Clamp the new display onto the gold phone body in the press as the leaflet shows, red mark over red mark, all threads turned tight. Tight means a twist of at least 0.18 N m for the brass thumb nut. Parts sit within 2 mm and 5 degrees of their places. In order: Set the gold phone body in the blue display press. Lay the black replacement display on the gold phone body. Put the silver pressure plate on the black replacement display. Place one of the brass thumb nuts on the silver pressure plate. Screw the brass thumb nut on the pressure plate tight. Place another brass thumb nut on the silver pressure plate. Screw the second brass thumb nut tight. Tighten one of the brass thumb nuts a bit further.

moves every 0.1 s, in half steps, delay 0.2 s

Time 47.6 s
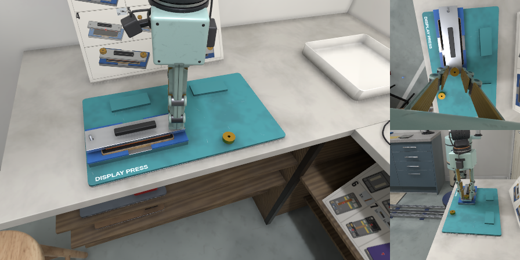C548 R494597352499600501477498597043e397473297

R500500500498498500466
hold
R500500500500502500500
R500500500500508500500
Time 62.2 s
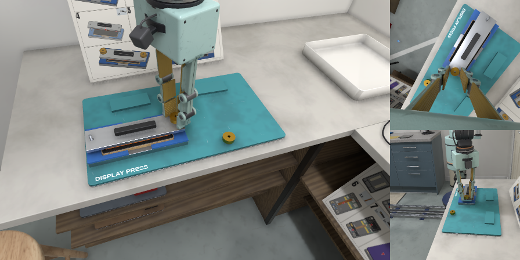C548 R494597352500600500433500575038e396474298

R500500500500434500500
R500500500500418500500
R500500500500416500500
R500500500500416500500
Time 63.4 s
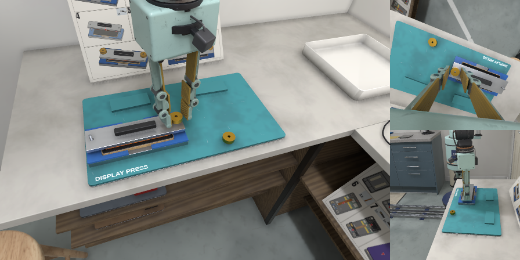C548 R494597352500600500423500436038e396473298

R498500500500416502500
R500498500500418502500
R502500500500418500500
R500500500500418500500
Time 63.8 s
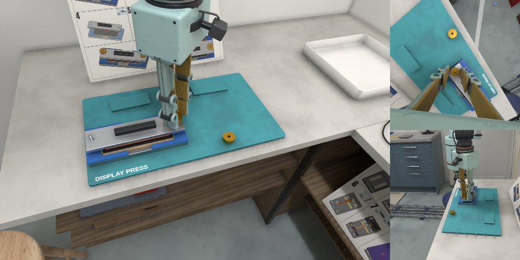C548 R494597352500600500473500404038e396473298

R500500500500418500500
R500502500500418500500
R500500500500418500500
R500498500500418500500
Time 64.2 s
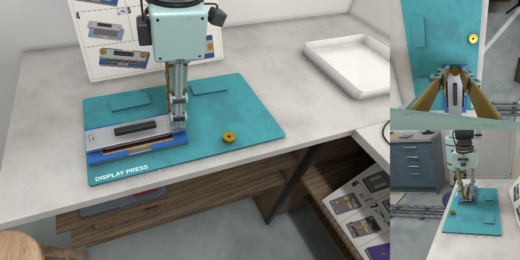C548 R494597352500600500539500408038e396473298

R500500500500416500500
R500500500500416500500
R500500500500418500500
R500500500500418500500
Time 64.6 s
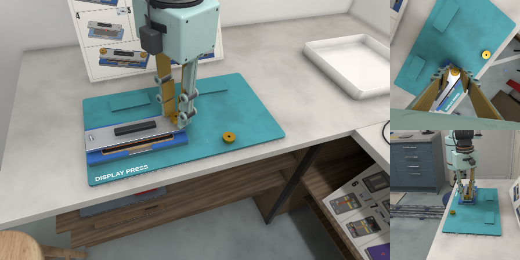C548 R494597352500600500581500441038e396473298

R500500500500418500500
R500500500500418500500
R500500502500418500500
R500500500500418500500
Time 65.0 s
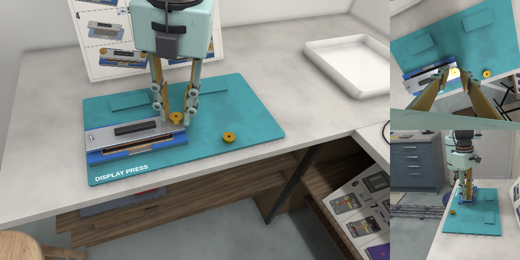C548 R494597352500600500600500497038e396473298

R500500500500418500500
R500500500500418500500
R500500500500418500500
R500500500500418500500
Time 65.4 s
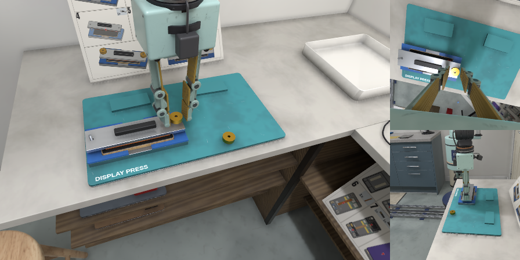C548 R494597352500600500584500554038e396473298

R500500500500416500500
R500500500500416500500
R500500500500418500500
R500500500500442500500
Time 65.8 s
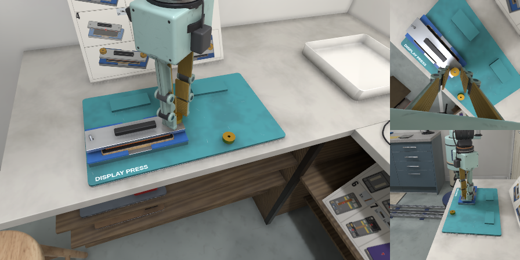C548 R494597352500600500538500592038e396473298

R500500500500474500500
hold
R500500500500502500462
hold
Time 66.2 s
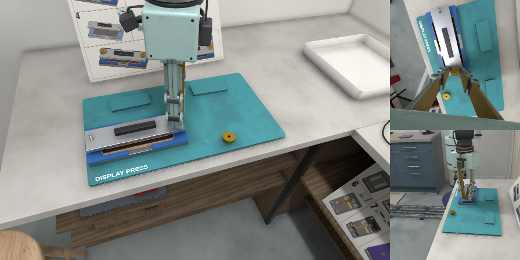C548 R494597352500600500505500600038e396473298

hold
hold
hold
hold
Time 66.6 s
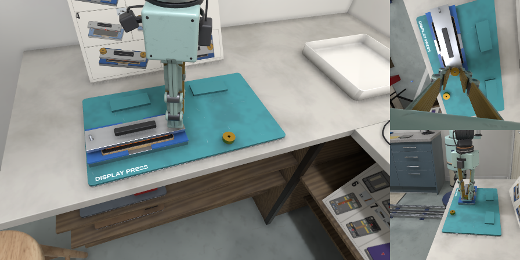C548 R494597352500600500506500600027e396473298

hold
R500500500500524500500
R500500500500556500500
R500500500500578500500
R500500500500582500500
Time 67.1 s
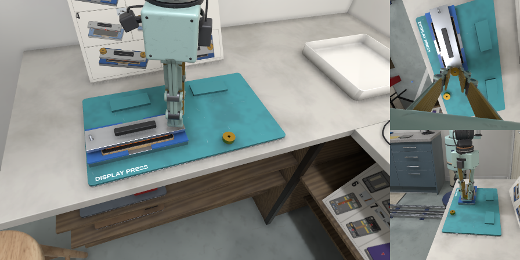C548 R494597352500600500524500597027e396473298

R500500502500582500500
R500500502500582500500
R500500500500582500500
R500500500500582500500
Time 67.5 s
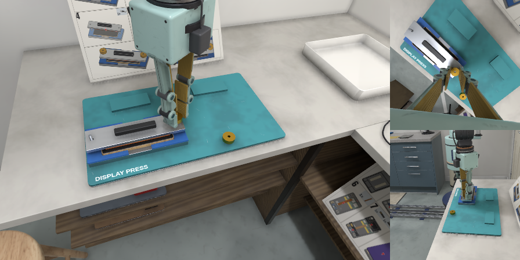C548 R494597352500600500570500572027e396473298

R500500500500584500500
R500500500500584500500
R500500500500582500500
R500500502500582498500
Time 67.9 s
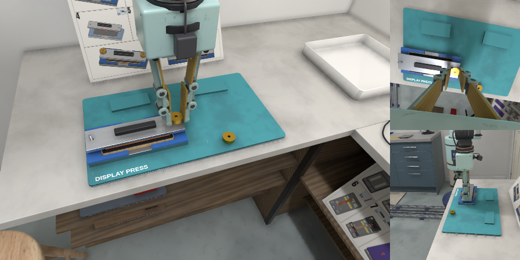C548 R494597352500600500598500519027e396473298

R500500502500582498500
R500500502500584500500
R500500500500584500500
R500500500500582500500
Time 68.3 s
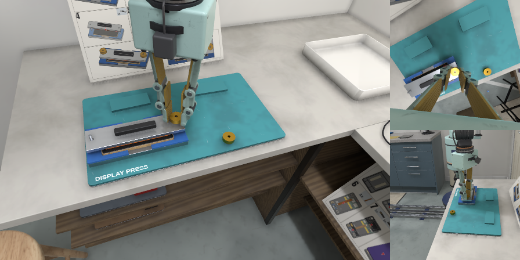C548 R494597352500600500592500460027e396473298

R500500500500582500500
R500500502500582500500
R500500502500582500500
R500500502500582500500
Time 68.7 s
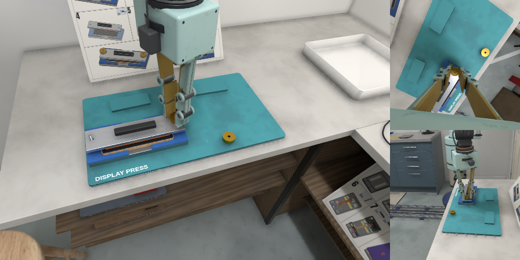C548 R494597352500600500553500415027e396473298

R500500500500584500500
R500500500500584500500
R500500500500582500500
R500500502500582500500
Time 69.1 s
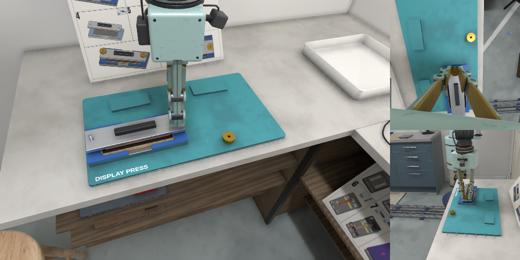C548 R494597352500600500495500400027e396473298

R500500502500582500500
R500500502500582500500
R500500500500582500500
R500500500500584500500
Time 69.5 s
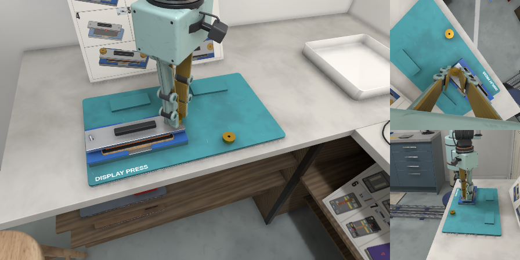C548 R494597352500600500440500420027e396473298

R500500502500584500500
R500500502500582500500
R500500502500582500500
R500500500500582500500
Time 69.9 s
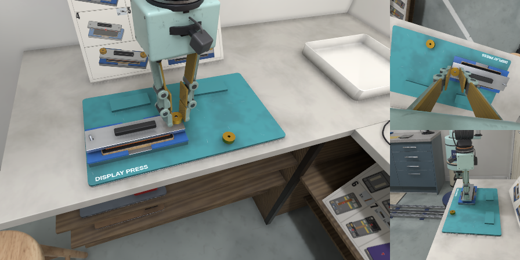C548 R494597352500600500405500469027e396473298

R500500500500584500500
R500500502500582500500
R500500502500582500500
R500500502500582500500
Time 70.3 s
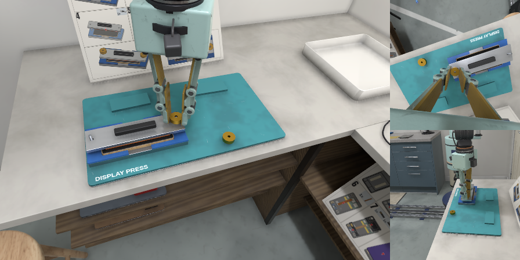C548 R494597352500600500404500529027e396473298

R500500500500570500500
R500500500500540500500
hold
hold
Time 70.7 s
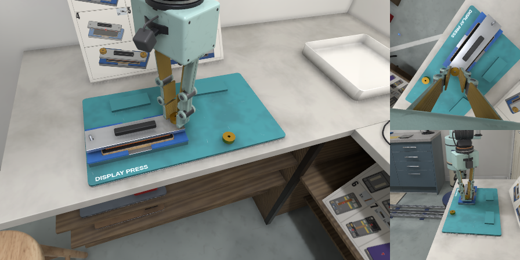C548 R494597352500600500432500573027e396473298

R500500502500500500511
hold
hold
hold
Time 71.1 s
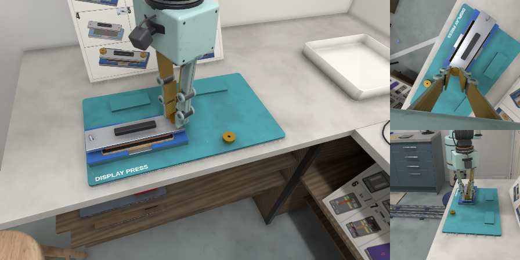C548 R494597352500600500434500575035e396473298

R500500500498496500500
R500500500500472500500
R500500500500440500500
R500500498500422500500
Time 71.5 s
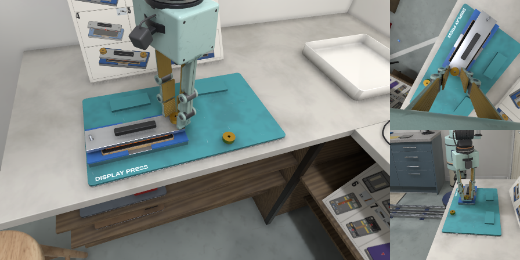C548 R494597352500600500424500565038e396473298

R500500500500418500500
R500500500500418500500
R500500500500416500500
R500500500500416500500
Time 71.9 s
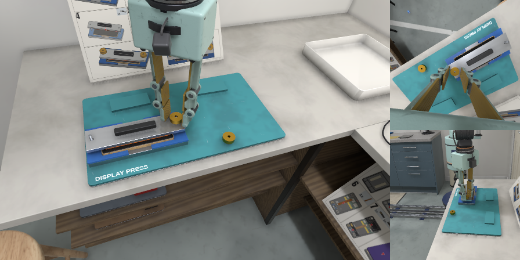C548 R494597352500600500402500519038e396473298

R500500500500418500500
R500500500500418500500
R500500500500418500500
R500500500500418500500
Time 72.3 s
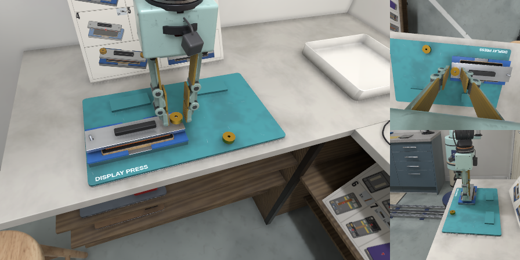C548 R494597352500600500409500459038e396473298

R500500500500418500500
R500500500500418500500
R500500500498418500500
R500500500498418500500
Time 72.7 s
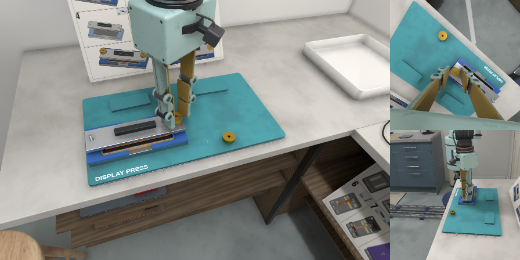C548 R494597352500600500448500415038e396473298

R500500500500416500500
R500500498500416502500
R500500500500418500500
R500500502500418500500
